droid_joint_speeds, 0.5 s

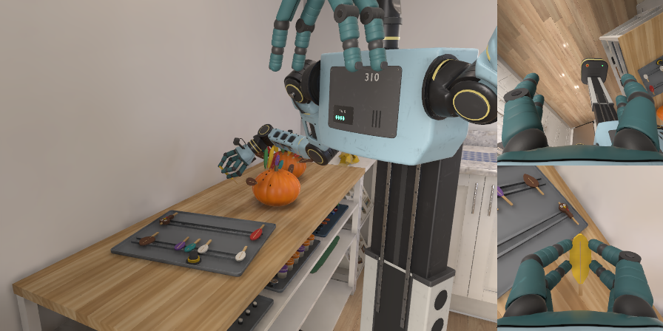R joints -35 12 89 84 81 -68 -6, 78 -708 191, 69 -37 -62, -13 -91 40, 20, tips 19 -18 130, 19 19 130, -19 21 131, -19 -20 131. L joints 150 39 -126 85 -48 102 -55, 449 239 595, 0 0 -100, 0 -100 0, 112, tips 19 66 131, 19 -66 131, -19 -66 131, -19 66 131. Torso joints 898. Base. Camera 762 583 587, -51 -82 -25, -85 53 -1

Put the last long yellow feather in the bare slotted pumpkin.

[0.36, -0.27, 0.66, -0.12, 0.62, 0.24, -0.41, 0.95, 0.000, 0.000, 0.000, 0.000, 0.000, 0.000, 0.000, 0.000, 0.000, 0.000, 0.000, 0.000, 0.00, 0.00, 0.00, 0.00, 0.00, 0.00, 0.00, 0.00, 0.000, 0.000, 0.000, 0.000, 0.000, 0.000, 0.000, 0.000, 0.000, 0.000, 0.000, 0.000, 0.000, 0.000, 0.000, 0.000]
